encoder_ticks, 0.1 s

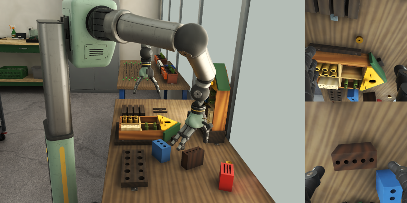R joints 88 67 -122 110 -59 -11 -56, 405 -382 115, -1 0 -100, -99 -11 1, 108, tips 0 -64 145, 23 103 129, 0 62 147, -23 103 129. L joints 89 52 -112 115 -57 3 -47, 426 179 183, -8 -29 -95, 96 -29 0, 126, tips 0 75 145, 23 -74 147, 0 -74 147, -23 -74 147. Torso joints 903. Base. Camera -209 -1212 659, 41 85 -33, 90 -43 4
3050,2808,665,3297,1378,1919,1410,108,0,-64,145,23,103,129,0,62,147,-23,103,129,3064,2643,772,3354,1401,2082,1518,126,0,75,145,23,-74,147,0,-74,147,-23,-74,147,903,0,0,2048

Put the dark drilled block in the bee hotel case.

3041,2804,666,3294,1385,1913,1410,108,0,-64,145,23,103,128,0,62,147,-23,103,130,3064,2643,772,3355,1401,2082,1519,126,0,76,145,23,-73,147,0,-74,147,-23,-74,147,903,0,0,2048
